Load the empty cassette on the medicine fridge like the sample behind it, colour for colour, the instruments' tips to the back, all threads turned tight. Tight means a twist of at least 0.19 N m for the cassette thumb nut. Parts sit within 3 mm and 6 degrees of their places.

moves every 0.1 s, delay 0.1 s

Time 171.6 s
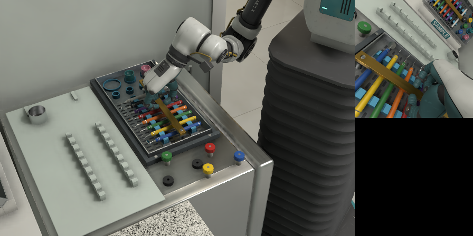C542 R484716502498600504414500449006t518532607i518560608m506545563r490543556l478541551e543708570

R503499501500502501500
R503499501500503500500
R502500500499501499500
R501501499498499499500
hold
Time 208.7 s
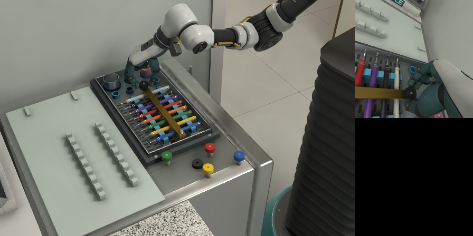C542 R471714526496600500403497475025t515526624i524566625m506568626r490541559l478541554e560693573

R501498500499452499500m500499499r500500503
R501498500499454500500r500500502
R500497501499456500500r500500502l500500502
R500497501499456500500r500500502
R499498501499456499500l500500502
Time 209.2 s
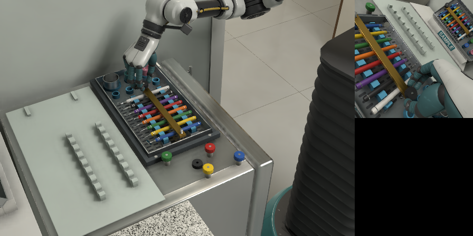C542 R472714526498600498455497411025t515527624i524566625m506567625r490541563l478540557e552679584

R500498501500456499500r500500502
R501498500500456500500l500500501
R501498499500460501500
R501498499500464500500r500499501l500499501
R502497500500467500500t500504500i499496500m500496500r500499502l501499502
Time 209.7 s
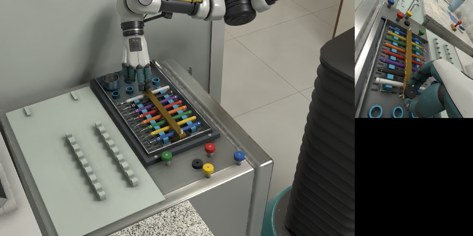C542 R471714526501600497527497404025t515527624i524566625m506567625r490541565l478540558e539673562

R503497500500475500500r500499501l501499501
R503498500500484500500t500499500i500496500m500496500
R502498500501494501500i500501500m500495500
R502498500501503501500
R501498502501516501500m500495500
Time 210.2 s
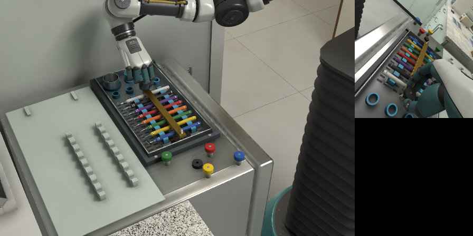C542 R471714525502600497549496413022t515526624i524564625m506561626r490540566l479539559e534666552

R502498502501526500500t500505499i500497500m500499499
R502499501500530500500t500510498i500495499m500497498r500500498l500501498
R502499501500534500500t501514496i499493498m499494496r500500497l501500497
R502498501500541500500t502515496i499493498m499491496r500500497l501500497
R502498500500545500500r500500497l501500498
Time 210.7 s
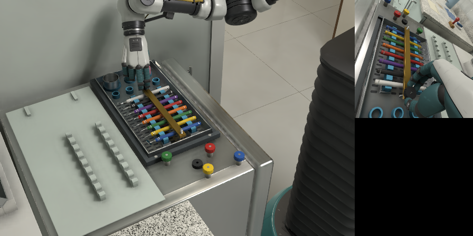C542 R471714526500600498494498400018t515529624i524562625m506562625r490540563l479539557e545677574

R502498500499545501500i499493498r500500497l500500498
R502498499499544501500r500500497l500500498
R502498499499544501500r500500497l500500498
R501498499500545500500
R501498499500547500500r500501498l500501498
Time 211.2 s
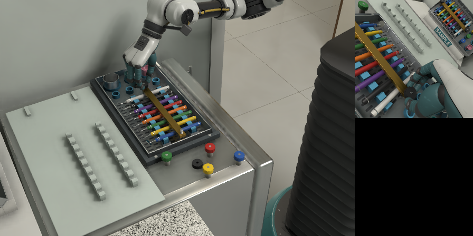C542 R471714526498600498424497435018t515529624i524562625m506562625r491540559l479539554e557684584

R501498499500550501500
R501498499500551501500
R501498499501554501500r499501498l500501499
R501498499501556500500
R501498499501557500500
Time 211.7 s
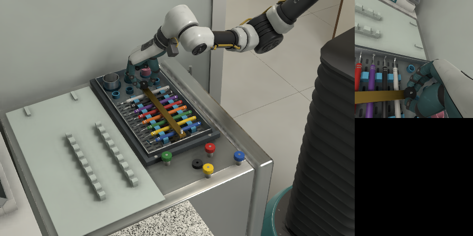C542 R471714526497600500403497523018t515529624i524561625m506562625r490541557l478541552e562698556

R501498499501558500500r500502499l500501499
R501498499501557500500
R501498500501556500500
R501497500501544500500
R501497499501527501500
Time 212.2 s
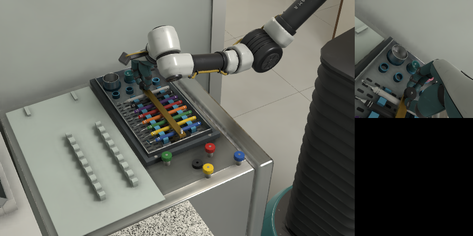C542 R471714526499600503463497593018t514529624i524561625m506562625r490543556l478542551e553689530

R501497500501513501500
hold
Rt504514497m500492497
Rt503510498i499496499m500494498
Rt503509498
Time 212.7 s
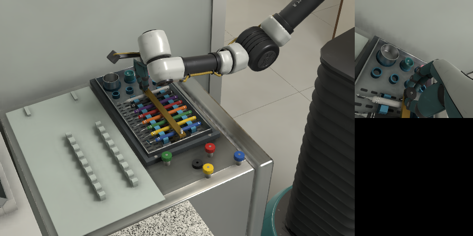C542 R471714526499600504474496596018t515528624i524561625m506562626r490543556l478542551e551687528

R501498499500499500500t501504499i500498499m500497499
R501498499500496500500t499500500i500500499m500500499
R501498499500480500500t500498500i500502500m500502500
R501498500500460500500t500498500i500502500m500502500
R502499501500448500500
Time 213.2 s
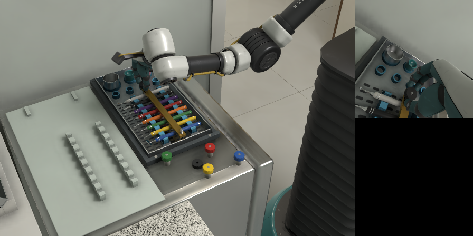C542 R471714526499600503447497585022t514526624i524563625m506564626r490543556l478542551e555692533

R502498501500444500500
R502498500500444500500t500501500i500502500m500502500r500499502l500499501
R502498500500443500500r500498504l500498504
R502498500499443500500
R501498499499446500500r500499504l501499503
